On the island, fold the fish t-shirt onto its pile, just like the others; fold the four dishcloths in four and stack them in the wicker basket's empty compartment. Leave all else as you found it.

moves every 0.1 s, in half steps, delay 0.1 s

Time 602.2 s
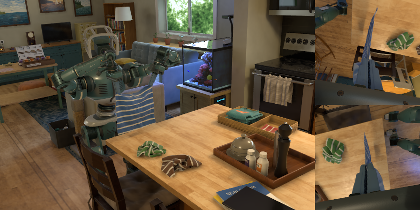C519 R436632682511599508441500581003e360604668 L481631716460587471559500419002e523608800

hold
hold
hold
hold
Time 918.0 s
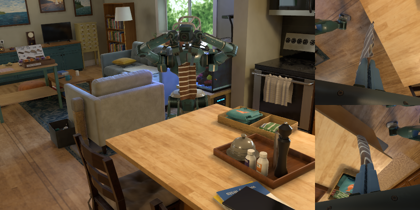C519 R534623809522598497513500599003e466599850 L555622805479598503487500401003e630603825

B486527477
B487525478
B488524480
B489522482
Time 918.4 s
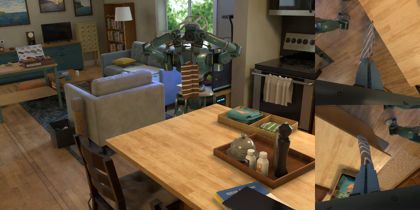C519 R539623815521598495520500598003e474599860 L560622810479598504480500402003e636603824

B490519484
B491517485
B492515487
B493513489
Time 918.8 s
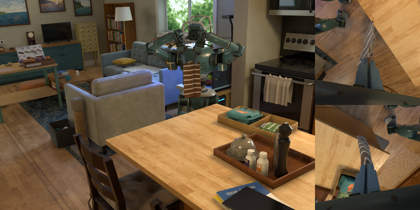C519 R543623819521598494524500597003e480599867 L564622813479598505476500403003e640603824

B494511491
B495509492
B497506494
B498504497
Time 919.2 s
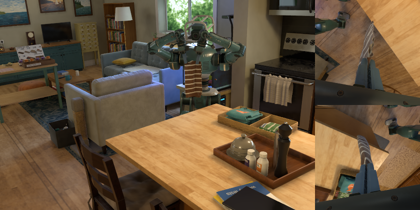C519 R545623821521598494527500596003e483599871 L566622814479598506474500404003e642603823

hold
B499502499
B499504496
B498509494
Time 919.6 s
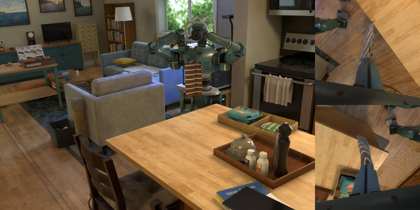C519 R546623821521598494527500596003e484599872 L566622814479598506473500404003e643603823

B497513491
B496517489
B495520486
B495523484
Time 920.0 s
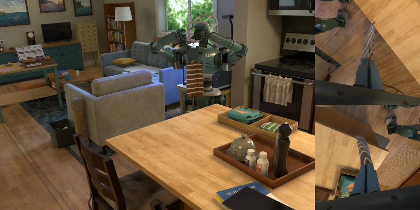C519 R550623822521598493531500595003e489599875 L570622815479598507470500405003e647603821

B494526482
B494528481
B493531479
B492533477
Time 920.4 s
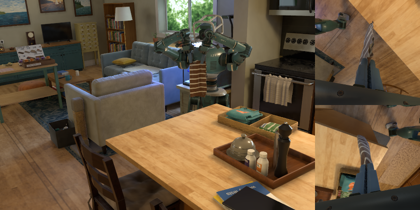C519 R557623824520598492536500593003e500599879 L576622815480598508464500407003e653603816

B492535476
B492536476
B492537475
B492538474
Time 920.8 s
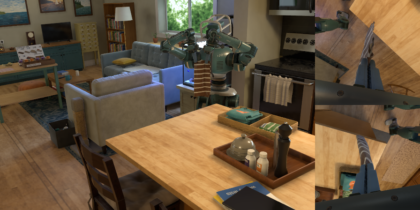C519 R566623825520598490543500590003e513599885 L585622815481598509457500410003e662603810

B492538474
B492538474
B492537474
B492536475
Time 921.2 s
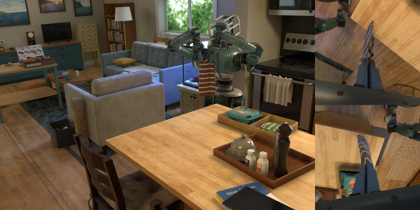C519 R575623826519598489550500586003e527599889 L593622814481598511450500413003e670603803

B492535477
B493533478
B493530479
B493528480
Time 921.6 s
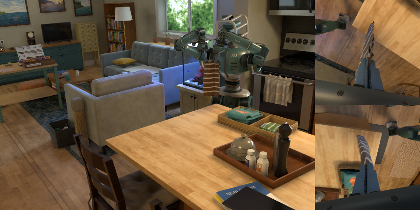C519 R584623825518598488556500583003e540599893 L601622812482598512444500417003e676603796

R498500500 B494526482
B495523485
B496519487
B496516489
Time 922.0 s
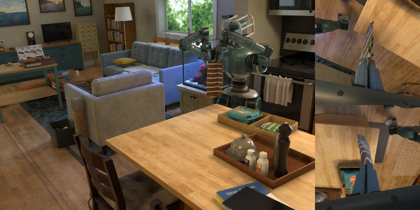C519 R589623825517598487560500580003e550599894 L606622811483598513440500420003e681603791

B497513491
B498509494
B499505497
hold
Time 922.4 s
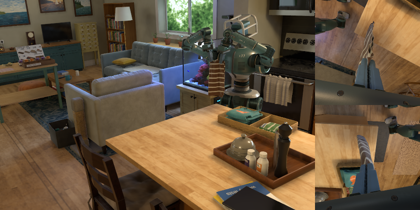C519 R592623824517598486562500579003e553599894 L608622810483598513438500421003e682603789

B500501500
B501503499
B501506499
B501508498
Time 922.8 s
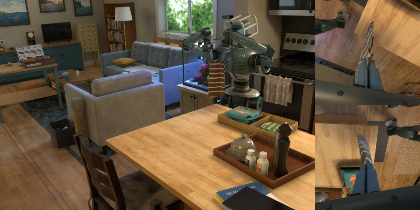C519 R592623824517598486562500578003e554599894 L609622810483598513438500421003e683603788

B502510498
B502513498
B502515497
B503516497
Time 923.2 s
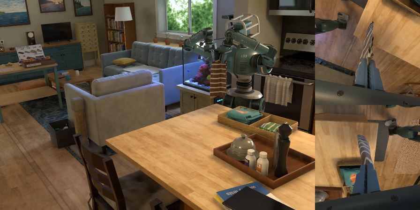C519 R595623820517598486563500578003e558599891 L612622806483598514438500422003e686603784

B503518497
B503520496
B503522496
B504524496
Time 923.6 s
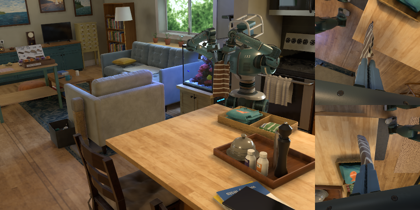C519 R600623815517598486563500577003e564599885 L616622800483598514437500422003e690603777

B505525495
B505527494
B505528495
B505530495
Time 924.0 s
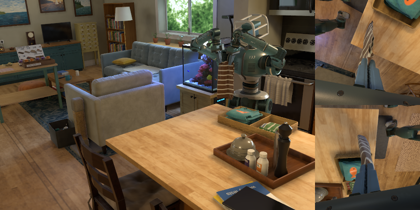C519 R607623807517598486565500576003e571599878 L623622792484598514436500423003e696603768

B505532494
B505532494
B505533494
B506535493
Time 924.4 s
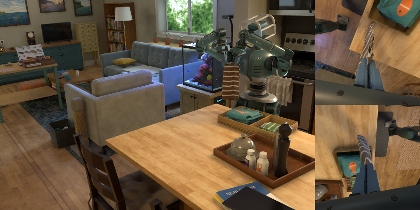C519 R615623797516598485566500575003e581599869 L631622782484598514434500425003e704603757

B506536493
B506536493
B506537493
B507538493
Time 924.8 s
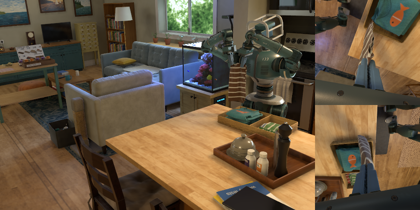C519 R624623786516598485568500574003e591599858 L639622770484598515433500426003e711603744

B507539493
B507539493
B506540492
B506540492
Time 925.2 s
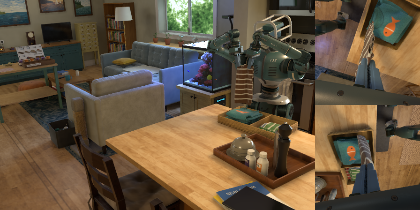C519 R633623773516598485569500572003e602599847 L648622758484598515431500428003e720603729

B507539493
B507540493
B507540492
B507539492
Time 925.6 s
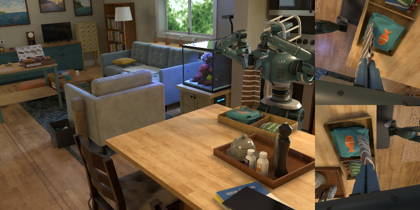C519 R642623761515598484571500570003e613599835 L656622745485598515429500429003e728603715

B506538493
B506538493
B506537493
B507537493
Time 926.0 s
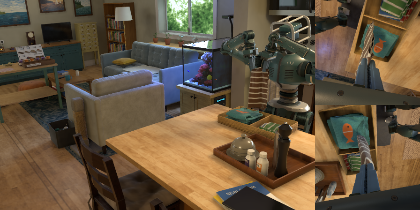C519 R650623749515598484573500569003e623599823 L665622732485598516428500431003e735603701

B506536493
B506536493
B506534494
B506533494
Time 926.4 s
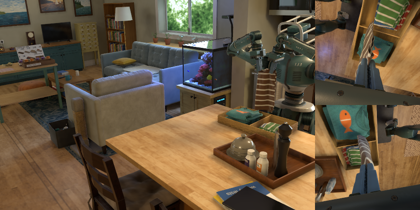C519 R658623737514598484574500567003e632599812 L672622720485598516426500432003e741603687

B505532494
B505530494
B505529495
B504528495
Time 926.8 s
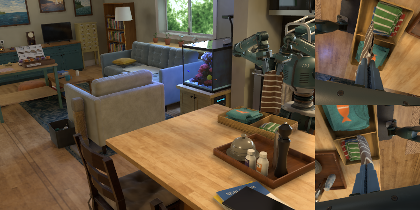C519 R664623727514598483575500566003e639599803 L678622710486598516425500434003e747603676

B504526495
B504524495
B504522496
B504521496
